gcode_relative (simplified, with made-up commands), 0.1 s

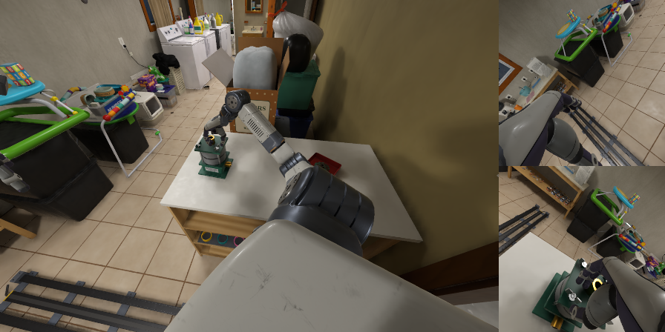R 522 -491 207, 0 0 -100, 95 31 0, 36, tips 15 21 124, 24 72 126, 6 72 125, -10 41 61, -22 40 55. L 625 -5 405, 0 0 -100, -100 0 0, 96, tips 15 12 123, 21 -106 124, 4 -106 125, -13 -107 122, -28 -104 102. Base. Head -58 46. Camera 92 -69 660, 37 -60 -72, -85 -52 0

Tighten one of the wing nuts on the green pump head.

T1 G91 G1 X3.0 Y-6.4 Z6.6 A0.8 B-1.4 C0.0 S36.2
T1 M100 (little) 0.0 0.1 1.4
